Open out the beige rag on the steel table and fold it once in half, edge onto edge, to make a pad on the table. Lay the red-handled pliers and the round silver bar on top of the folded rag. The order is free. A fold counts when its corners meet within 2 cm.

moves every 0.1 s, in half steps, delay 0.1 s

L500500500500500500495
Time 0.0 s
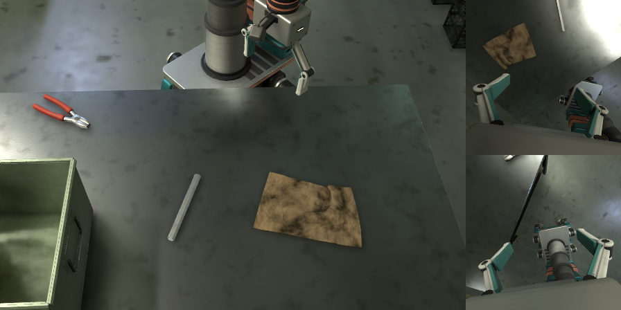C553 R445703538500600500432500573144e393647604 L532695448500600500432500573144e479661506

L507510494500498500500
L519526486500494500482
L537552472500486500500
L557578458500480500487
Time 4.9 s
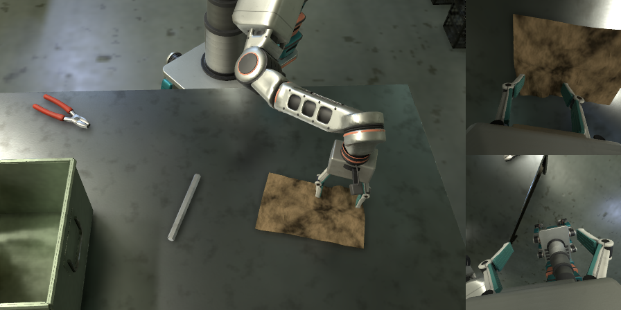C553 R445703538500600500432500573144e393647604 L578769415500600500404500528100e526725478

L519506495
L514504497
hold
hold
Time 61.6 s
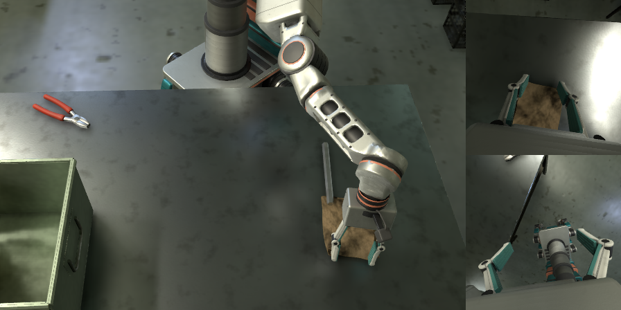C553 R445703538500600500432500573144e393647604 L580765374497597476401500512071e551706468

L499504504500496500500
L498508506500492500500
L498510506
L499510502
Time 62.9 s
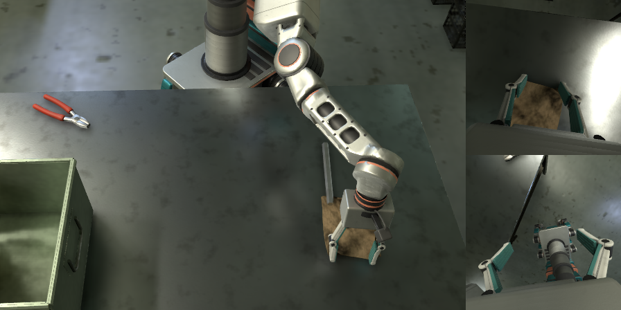C553 R445703538500600500432500573144e393647604 L580768375499597476400500506078e549709469

L506510500500494500500
L506510500500494500503
L506510502501494498500
L506508502501494498503
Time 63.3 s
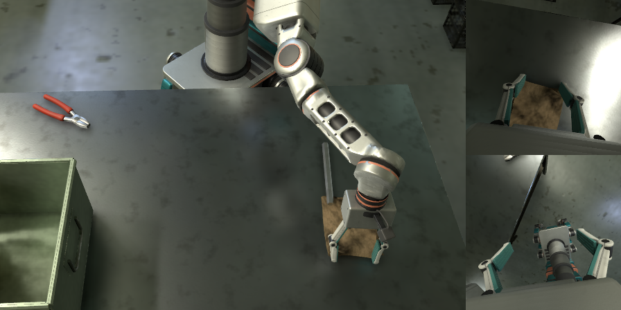C553 R445703538500600500432500573144e393647604 L581768375499597475400500502085e549709469

L506510502501494498500
L506508500501494498500
hold
L504508500
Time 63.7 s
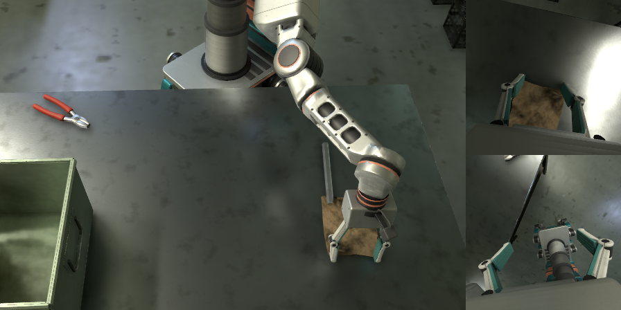C553 R445703538500600500432500573144e393647604 L582768376500597476400499498089e549710469

hold
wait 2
L503502499
L503496499
L501488496
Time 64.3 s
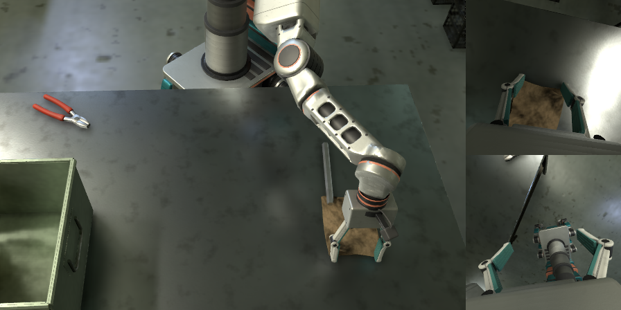C553 R445703538500600500432500573144e393647604 L583768376500597476400500498089e549710469

L501478498501502496500
L503464510503500497500
L508454523507500498500
L510452530511500500500
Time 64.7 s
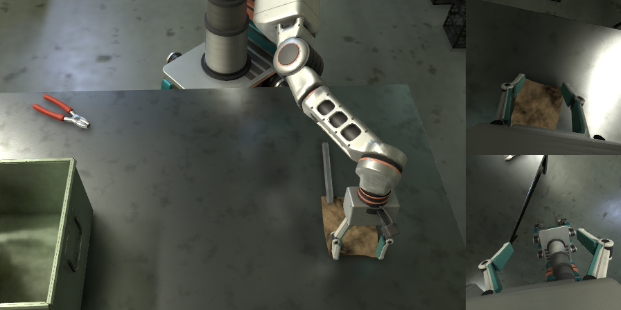C553 R445703538500600500432500573144e393647604 L583764377502597477400501498089e548708468

L512458530511500500500
L508472523
hold
hold
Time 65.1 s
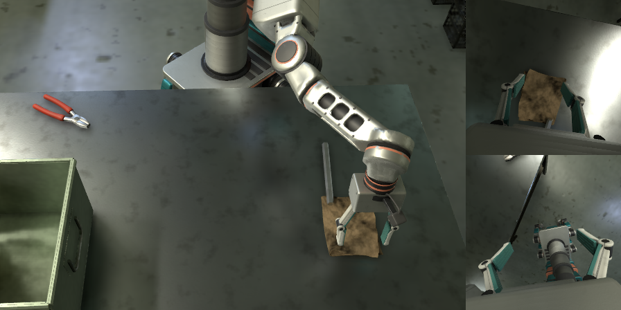C553 R445703538500600500432500573144e393647604 L585757381502598482400501498089e547706468

hold
hold
L496500520504500501494
L489500545506502500479
L480498583511504500500
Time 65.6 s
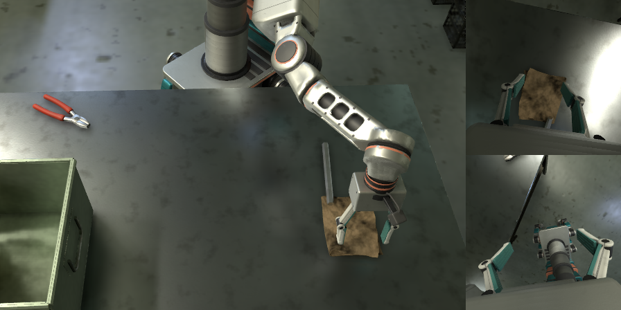C553 R445703538500600500432500573144e393647604 L585757382501598483400501498089e546706468

L473498612513504501469
L468496634514504501500
L465498643519504501483
L465498643521504502500
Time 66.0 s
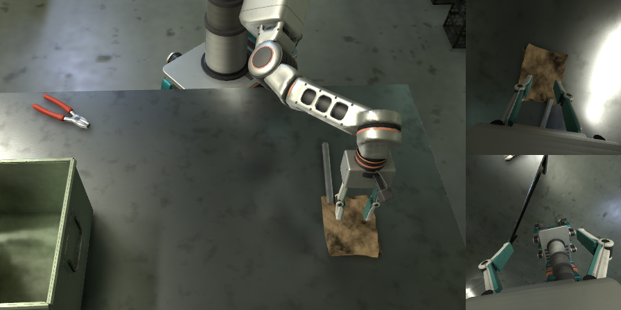C553 R445703538500600500432500573144e394647604 L581756397501599487400501500053e531715473

L467500638521504502495
L473508616517504500500
L480520593
L486530568
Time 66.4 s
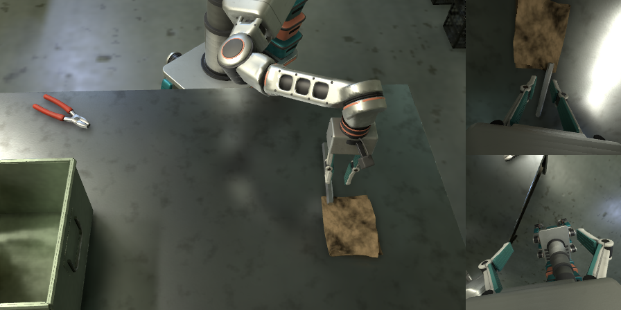C553 R445703538500600500432500573144e394647604 L575756424500600497400500503035e514714479

L491532550
L495522530
hold
hold
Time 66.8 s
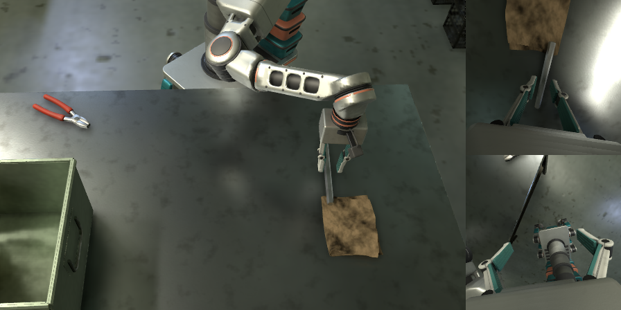C553 R445703538500600500432500573144e393647604 L573761434500600499400500504034e507718483

L500502500502500501500
hold
L500502500502500501495
L500512500
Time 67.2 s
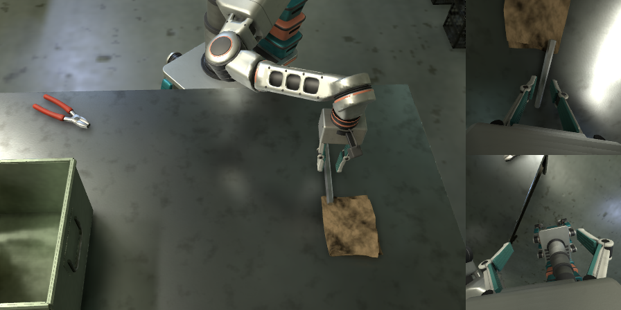C553 R445703538500600500432500573144e393647604 L573761434500600500400500504034e507718483

L500522500500500500492
L500530500
L500528500
L500518500
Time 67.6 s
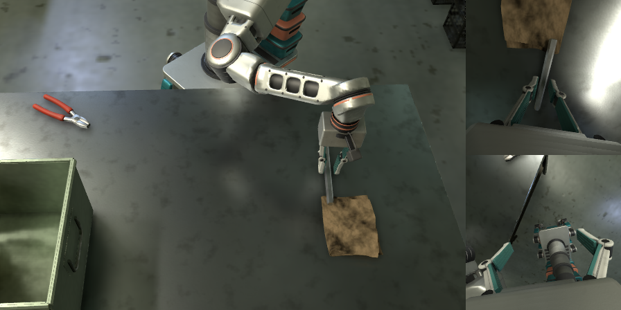C553 R445703538500600500432500573144e393647604 L573765434500600501400500504026e508720484

hold
L500502500
L500500500500500500474
hold
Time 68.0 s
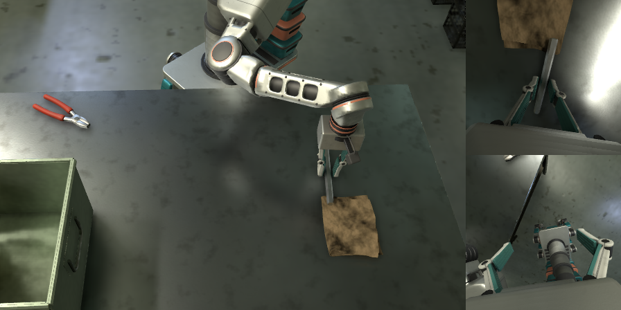C553 R445703538500600500432500573144e393647604 L573767434500600501400500504026e509722485

L500500500
hold
hold
hold
L499482497
